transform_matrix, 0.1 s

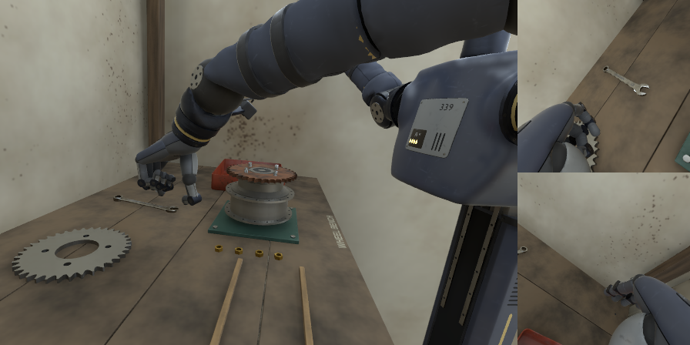R 563 -319 252, 0 0 -100, 98 -21 0, 96, tips 15 -12 123, 21 106 124, 4 106 125, -13 107 122, -28 104 102. L 633 63 76, -1 0 -100, -79 61 0, 30, tips 16 -16 107, 16 -78 107, 6 -43 74, -10 -40 66, -22 -39 59. Base. Camera 546 513 246, -13 -96 -23, -99 11 8
right matrix: 0.214 0.977 0.000 0.563 0.977 -0.214 0.001 -0.319 0.001 0.000 -1.000 0.252; gripper: 0.096; thumb: 0.015 -0.012 0.123; index: 0.021 0.106 0.124; middle: 0.004 0.106 0.125; ring: -0.013 0.107 0.122; little: -0.028 0.104 0.102
left matrix: -0.608 -0.794 -0.006 0.633 -0.794 0.608 -0.002 0.063 0.005 0.003 -1.000 0.076; gripper: 0.030; thumb: 0.016 -0.016 0.107; index: 0.016 -0.078 0.107; middle: 0.006 -0.043 0.074; ring: -0.010 -0.040 0.066; little: -0.022 -0.039 0.059
base: 0.000 0.000 0.000

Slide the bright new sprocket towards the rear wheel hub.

right matrix: 0.214 0.977 -0.001 0.563 0.977 -0.214 0.002 -0.320 0.001 -0.001 -1.000 0.252
left matrix: -0.536 -0.844 0.000 0.662 -0.844 0.536 0.002 0.030 -0.002 0.001 -1.000 0.071; thumb: 0.016 -0.015 0.107; index: 0.016 -0.079 0.107; middle: 0.006 -0.043 0.073; little: -0.022 -0.039 0.058
